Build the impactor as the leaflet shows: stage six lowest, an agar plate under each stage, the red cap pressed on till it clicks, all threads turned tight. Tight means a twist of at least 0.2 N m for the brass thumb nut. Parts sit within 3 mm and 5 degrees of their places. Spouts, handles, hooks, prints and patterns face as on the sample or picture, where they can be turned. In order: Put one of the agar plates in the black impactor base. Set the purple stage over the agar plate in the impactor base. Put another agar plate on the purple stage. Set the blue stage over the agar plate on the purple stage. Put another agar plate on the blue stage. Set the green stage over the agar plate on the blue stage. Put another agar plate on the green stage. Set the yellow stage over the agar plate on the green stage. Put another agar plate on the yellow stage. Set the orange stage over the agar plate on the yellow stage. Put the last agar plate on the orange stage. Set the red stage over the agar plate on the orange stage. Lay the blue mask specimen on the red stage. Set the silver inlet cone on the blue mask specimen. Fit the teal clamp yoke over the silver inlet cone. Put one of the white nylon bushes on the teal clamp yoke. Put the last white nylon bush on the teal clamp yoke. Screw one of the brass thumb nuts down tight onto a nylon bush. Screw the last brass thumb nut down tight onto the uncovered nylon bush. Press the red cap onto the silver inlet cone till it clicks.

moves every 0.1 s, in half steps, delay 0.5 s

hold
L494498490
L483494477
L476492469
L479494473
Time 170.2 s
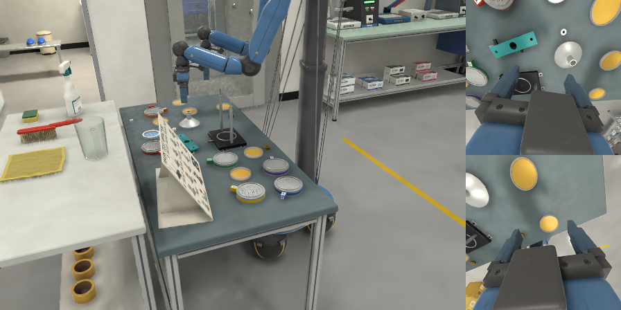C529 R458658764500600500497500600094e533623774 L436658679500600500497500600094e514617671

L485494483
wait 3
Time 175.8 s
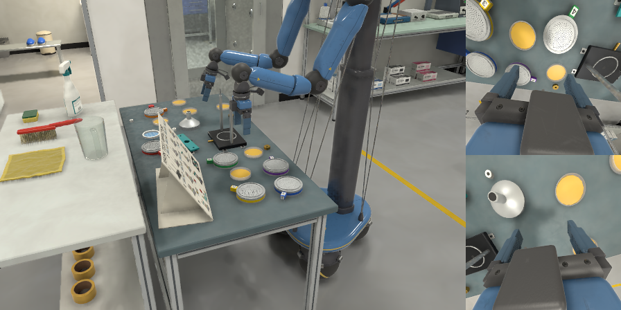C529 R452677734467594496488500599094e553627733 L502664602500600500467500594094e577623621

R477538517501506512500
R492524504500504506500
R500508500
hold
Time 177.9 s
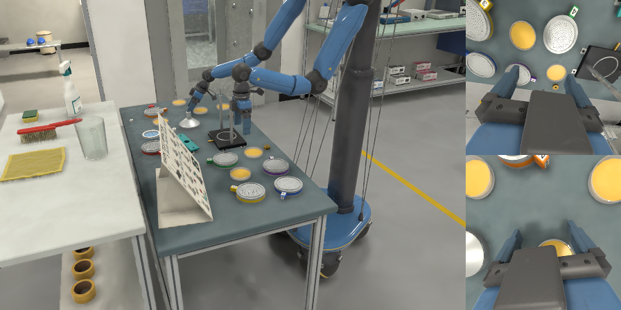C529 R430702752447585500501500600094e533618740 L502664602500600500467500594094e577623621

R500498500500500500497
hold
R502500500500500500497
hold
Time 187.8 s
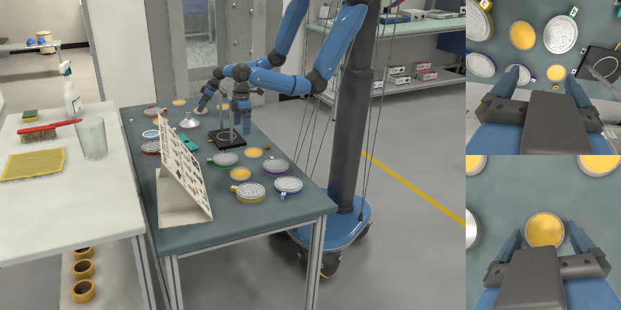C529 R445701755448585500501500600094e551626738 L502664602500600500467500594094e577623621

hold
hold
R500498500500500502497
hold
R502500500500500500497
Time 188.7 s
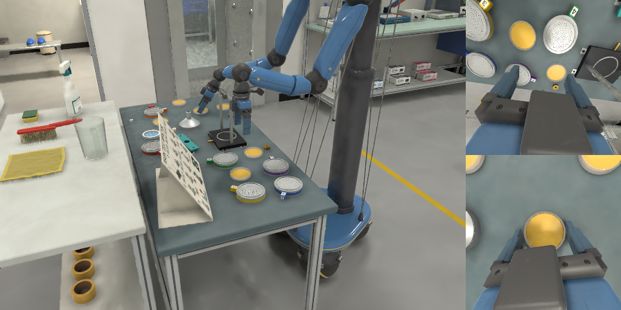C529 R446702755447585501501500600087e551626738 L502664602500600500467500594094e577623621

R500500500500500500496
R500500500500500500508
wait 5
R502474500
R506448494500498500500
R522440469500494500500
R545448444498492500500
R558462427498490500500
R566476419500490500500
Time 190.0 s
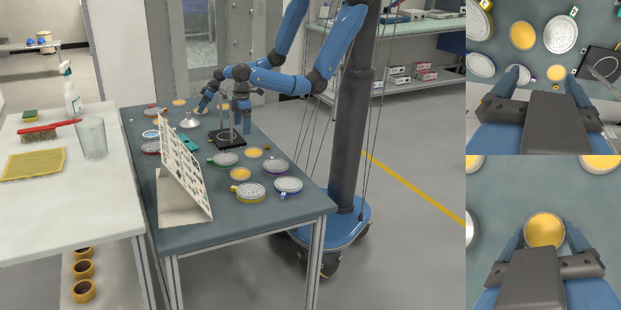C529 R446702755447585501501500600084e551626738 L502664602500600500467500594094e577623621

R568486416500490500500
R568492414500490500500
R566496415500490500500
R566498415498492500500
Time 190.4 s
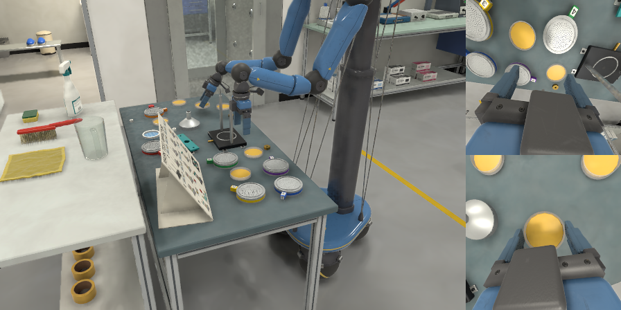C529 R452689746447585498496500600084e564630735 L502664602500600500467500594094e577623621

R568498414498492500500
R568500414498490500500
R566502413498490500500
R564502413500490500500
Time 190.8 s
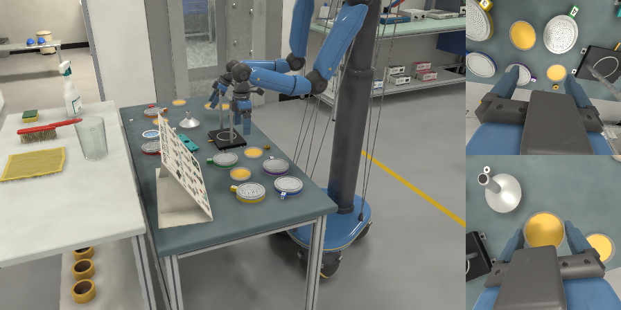C529 R465686730448585495490499599084e576631733 L502664602500600500467500594094e577623621

R562504413500490498500
R562504411498490498500
R557504407498490500500
R553506405500490500500
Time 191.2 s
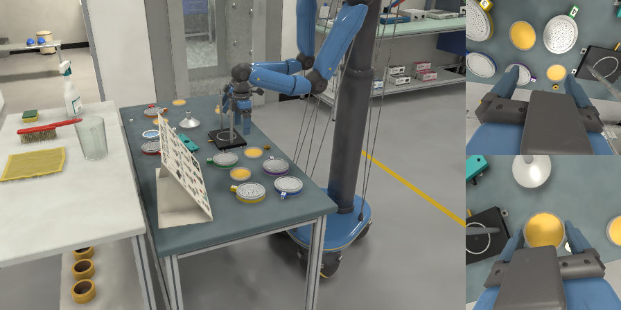C529 R480686711448585491484500599084e588630735 L502664602500600500467500594094e577623621

R539508402500488498500
R517508405498486498500
R478508427498490498500
R446506453
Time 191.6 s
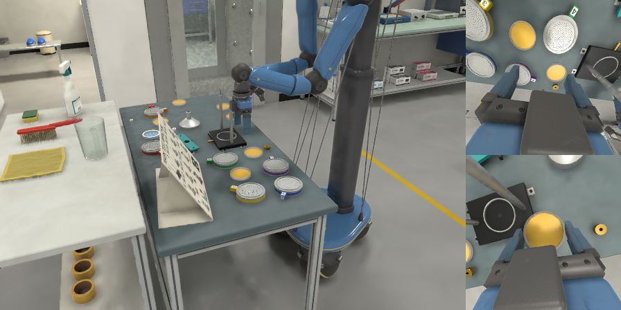C529 R494686692449585488477500597084e592629741 L502664602500600500467500594094e577623621

R430506469500498500500
R431504475
R443502481
R459502486
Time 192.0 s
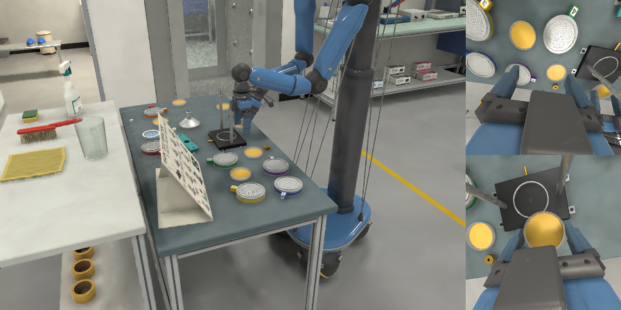C529 R503688671450585484469500595084e585630740 L502663602500600500467500594094e577623621

R480500493
R494498498
hold
hold
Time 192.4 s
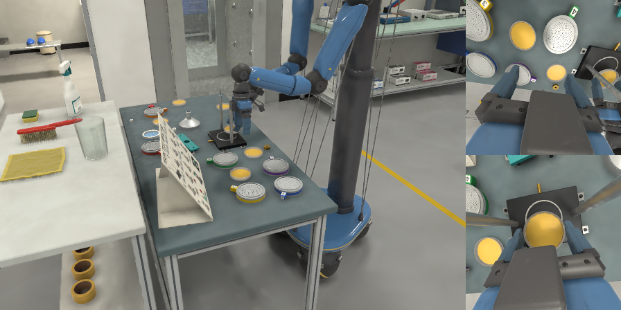C529 R488690662451585482466500594084e573630727 L502664602500600500467500594094e577623621

R500518502
R500536502
R498534500
R500522500
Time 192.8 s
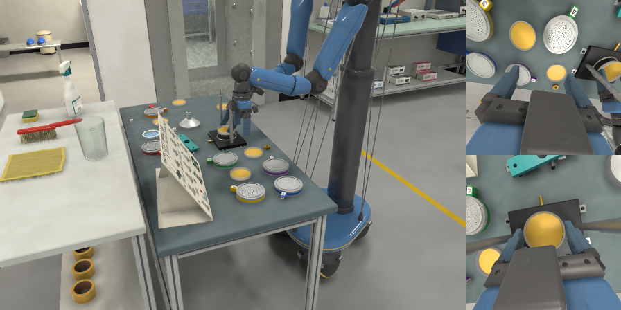C529 R484690661451585482466500594084e571630725 L502664602500600500467500594094e577623621

R502512500
hold
hold
hold
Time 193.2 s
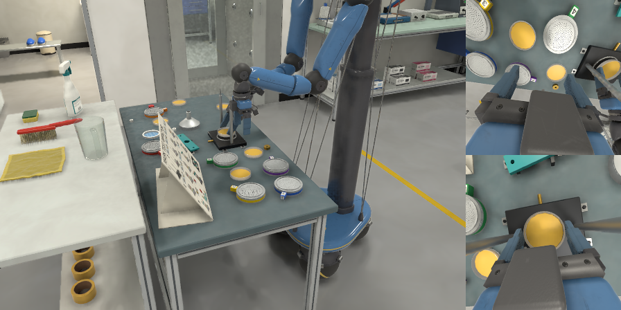C529 R484694661451585482466500594084e570630725 L502664602500600500467500594094e577623621

R500500500500500500510
R500500500500500500509
hold
hold
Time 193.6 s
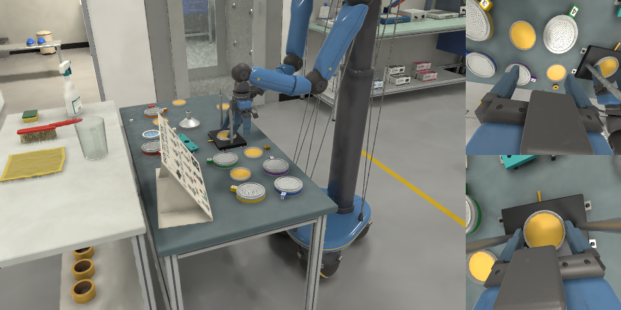C529 R484697661451585482466500594084e570630725 L502663602500600500467500594094e577623621

hold
R500500500
hold
hold
R502478502 L508506502500490500460
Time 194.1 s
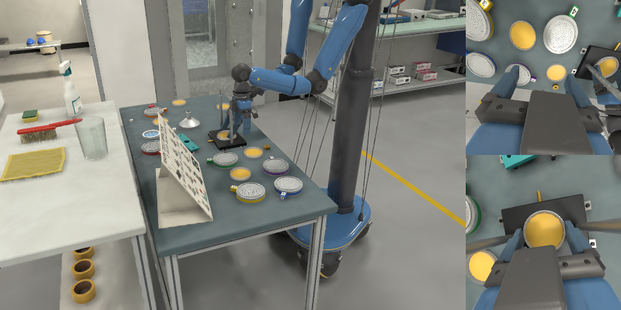C529 R484697661451585483466500594094e570630725 L502664602500600500467500594094e577623621

R508460504 L518514503500478500460
R535462512500502500500 L526520505500470500460
R561474521 L530520504500466500500
R576484534 L532520506500464500500
R574488546 L532520506500464500466
R550492572500500498500 L532520506500464500500
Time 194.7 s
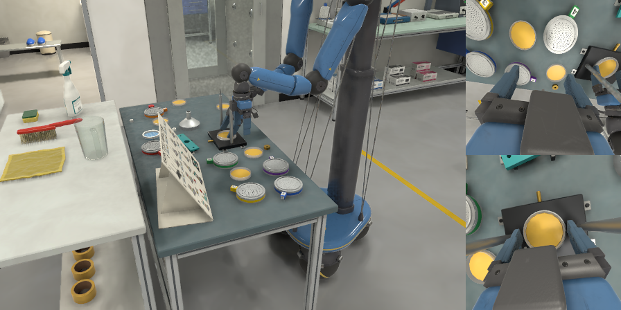C529 R484695661451585482466500594093e570630725 L502664602500600500464500593094e578623621

R517492593502500496500 L532522506500464500500
R491494603502500494500 L532522506500464500500
R475496601502500494500 L532520504500464500500
R467496600502500496500 L532520504500464500500
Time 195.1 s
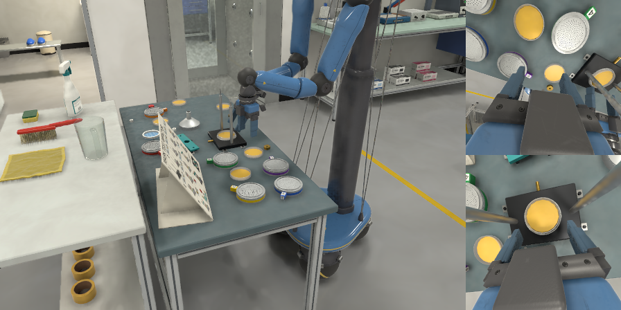C529 R495689666450585483467500594093e579631733 L509669603500600500442500582065e584625623

R463496600502500496500 L532522506500464500500
R463496600504500496500 L532522506500464500500
R463496600 L530522506500464500500
R467496596502502498500 L530522506500464500500
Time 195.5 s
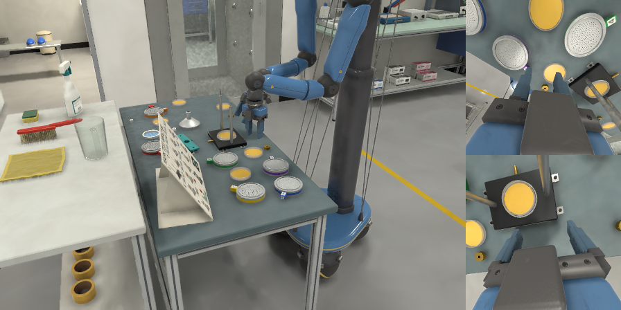C529 R501687685453587483467501594093e592629743 L516673604500600500422500563046e592628625

R472496588502502496500 L530524504500466500500
R479498569504500496500 L528526505500466500500
R486498549 L526528505500464500500
R495500524 L520532503500466500500
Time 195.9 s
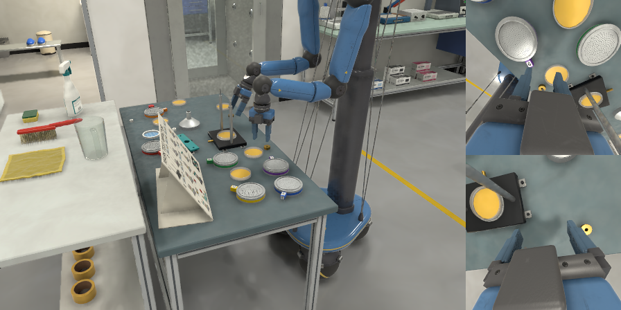C529 R493686707456588484467501594093e596629737 L523678606500600500408500538046e599630627

L516534503500470500500
L510528501500476500500
L506522502500484500500
hold
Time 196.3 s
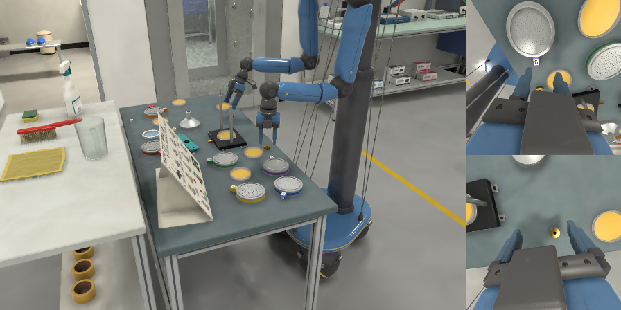C529 R487685725458590485467501594093e592630732 L530684607500600500401500512046e606630629

L500504500500498500500
L500500500
hold
R500498500
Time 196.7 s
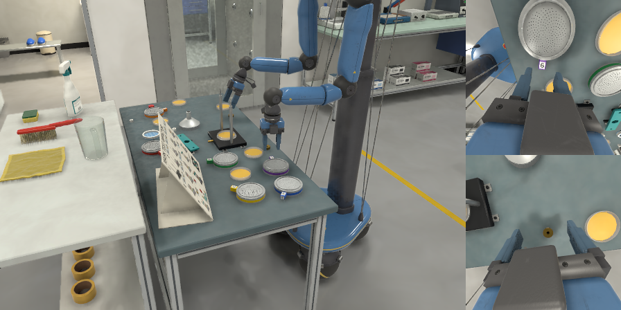C529 R487685728459590485467500594093e591630732 L533691607500600500401500487046e610631630

hold
hold
L498498502
hold
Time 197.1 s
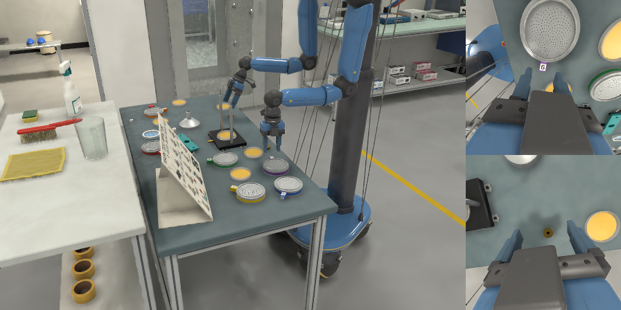C529 R487685728458590486467500594093e591630732 L533692608500600500401500485046e610631630

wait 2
L502520498500500500483
L502540498
L502546500
L500542500
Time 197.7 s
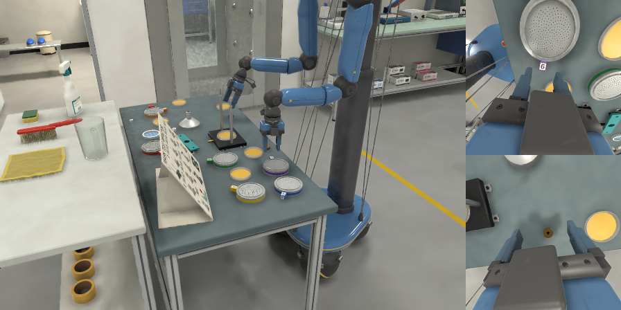C529 R486685728458590486467500594093e591630732 L533692608500600500401500485046e610631630

L500534500
L500524500
L500512500
hold
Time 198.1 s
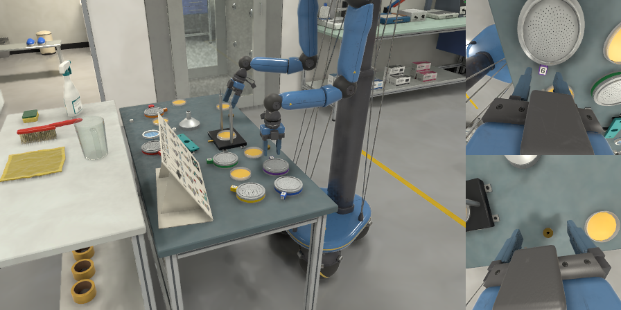C529 R487685728458590486467500594093e591630732 L533698608500600500401500485046e610631630

hold
L500500500498500500471
hold
hold
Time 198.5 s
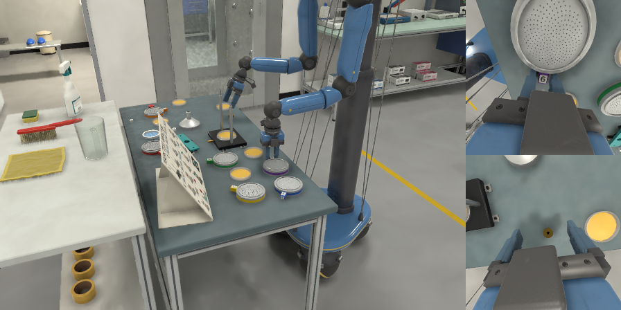C529 R486685728458590486467500594093e591630732 L534705608500600500401500485029e609631629

L502498500
hold
L500498500
hold
hold
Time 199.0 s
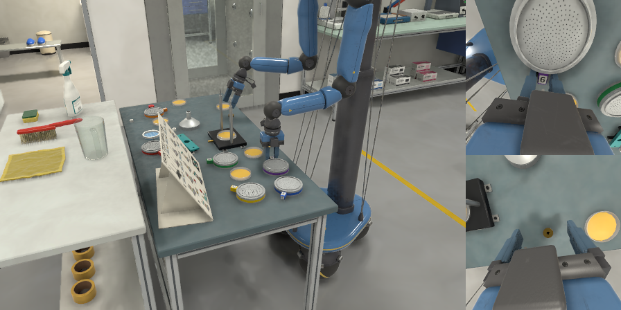C529 R487685728458590486467500594093e591630732 L533705608500600499401500485029e609631629

L500474500
L500450504500504500500
L499444520500516500500
L500446538500530500500
L499458552500534500500
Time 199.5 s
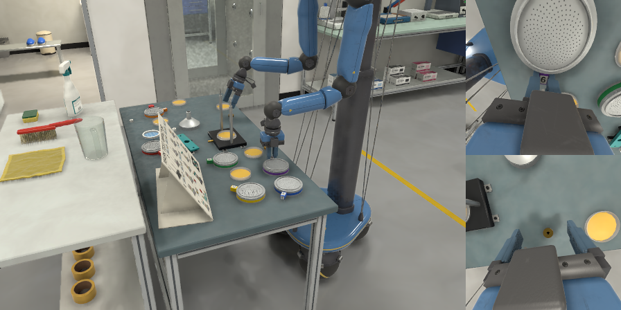C529 R486685728458590486467500594093e591630732 L534705608500600499401500485017e609631629

L497472562500534498500
L497482568500536498500
L498488570500536500500
L498492572500536500500
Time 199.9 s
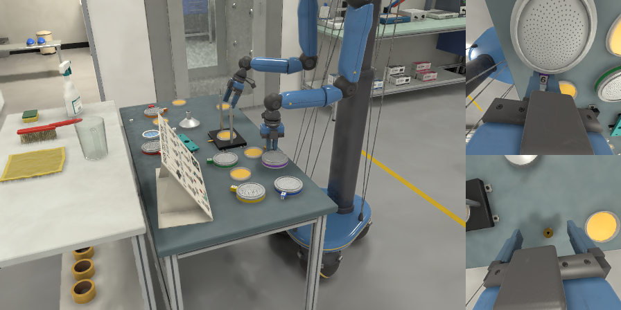C529 R486685728458590486467500594093e591630732 L533695611500600500400500494017e611631630

L496494574500536500500
L496496574500534502500
L496498572500534502500
L494498572500536500500
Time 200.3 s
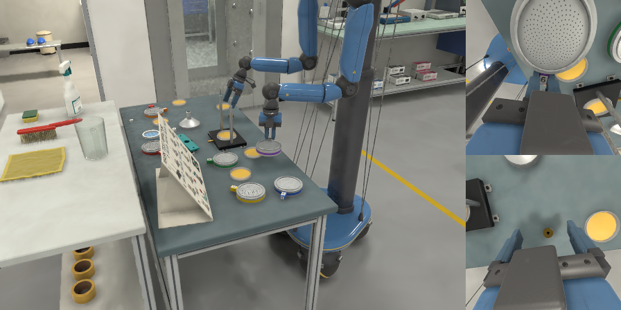C529 R486685728458590486467500594093e591630732 L533689625500600500402500521017e612631631

L492498573500536500500
L492500571500534500500
L489500567500534500500
L487500565500536500500
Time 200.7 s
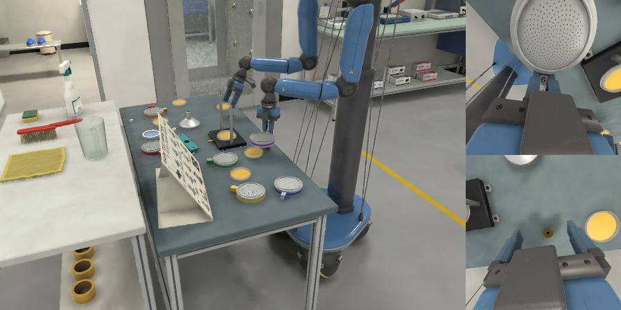C529 R486685728458590486467500594093e591630732 L532689641500600500412500547017e612631631

L485500563500536502500
L481500557500534502500
L474502547500534500500
L466502534500534500500
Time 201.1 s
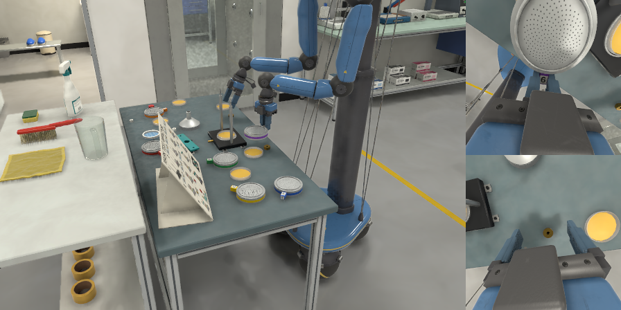C529 R486685728458590486467500594093e591630732 L530689658500600500430501571017e606630633

L455502518500532502500
L444502501500520502500
L437504485500508502500
L435504477
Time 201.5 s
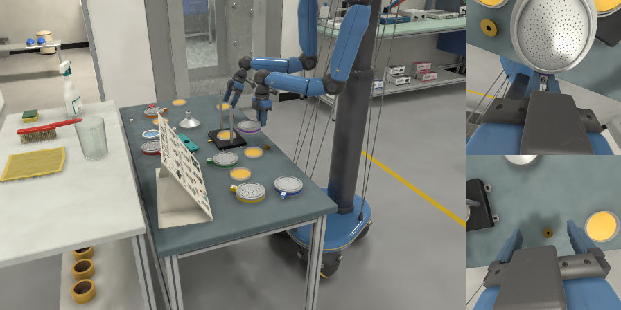C529 R487685728458590486467500594093e591630732 L526690670500600500449500586017e600630637

L437502475
L447500481
L461500486
L480498493
